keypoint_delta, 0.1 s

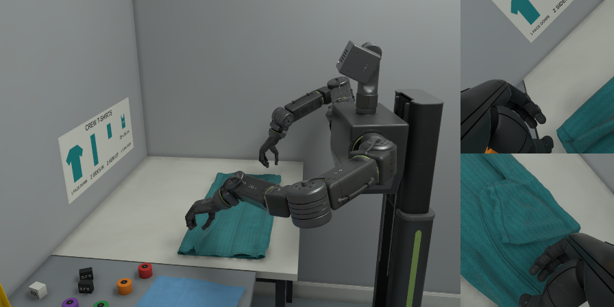R 154 679 1733, 28 96 -4, -95 28 12, 24, tips 13 21 104, 18 58 105, 3 58 105, -11 58 102, -23 60 92. L -112 675 1216, -24 97 5, 95 24 -21, 18, tips 13 -26 103, 17 -54 105, 3 -58 105, -11 -58 103, -23 -60 92. Base. Camera 775, -1 34 94, 100 3 0

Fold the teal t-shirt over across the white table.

R467487458497503512486502502t500500500i500500500m500500500r500500500l500500500 L490499499513502497502501509t500505501i500498500m500500500r500500500l500500500 B500500500
